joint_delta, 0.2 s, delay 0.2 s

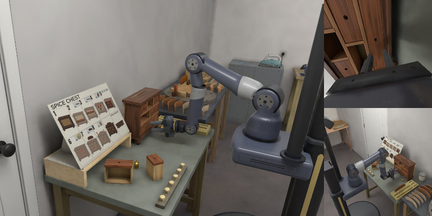R joints 12 79 97 -15 -75 82, 618 -62 85, 98 4 -18, -18 -16 -97, 31. Torso joints 537. Base. Camera 103 1152 685, 34 -88 -35, -92 -38 5

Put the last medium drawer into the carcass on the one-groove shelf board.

R382353551542808296508 B500500500
